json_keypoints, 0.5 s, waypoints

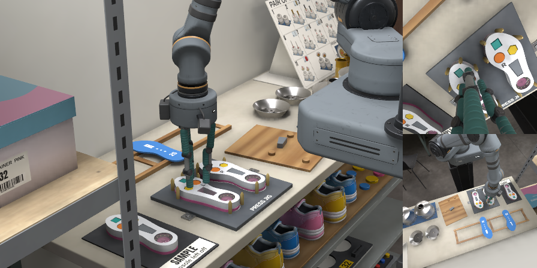R 426 116 45, 0 0 -100, 8 -100 0, 31. Camera -386 1154 740, 55 -73 -41, -80 -60 -2
{"arm": {"points": [426.1, 116.4, 164.7, 423.5, 141.7, 44.7, 427.5, 90.9, 44.8]}}

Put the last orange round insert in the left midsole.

{"arm": {"points": [426.2, 115.2, 168.4, 423.7, 139.1, 48.4, 427.5, 91.1, 48.4]}}
